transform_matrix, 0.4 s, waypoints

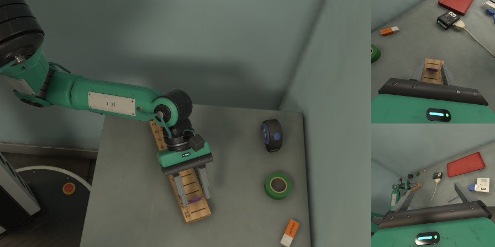R 559 -59 383, 22 83 -51, 81 -44 -38, 110. L 374 436 52, 74 -20 -64, -26 -96 0, 43. Camera 612 216 971, -38 29 -87, 57 82 2
right matrix: 0.540 0.813 0.215 0.559 0.334 -0.442 0.832 -0.059 0.772 -0.378 -0.511 0.383; gripper: 0.110
left matrix: 0.614 -0.263 0.744 0.374 -0.170 -0.965 -0.201 0.436 0.771 -0.003 -0.637 0.052; gripper: 0.043

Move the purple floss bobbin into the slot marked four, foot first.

right matrix: 0.539 0.814 0.216 0.559 0.334 -0.442 0.832 -0.059 0.773 -0.377 -0.510 0.383
left matrix: 0.614 -0.261 0.745 0.375 -0.169 -0.965 -0.199 0.435 0.771 -0.003 -0.637 0.045
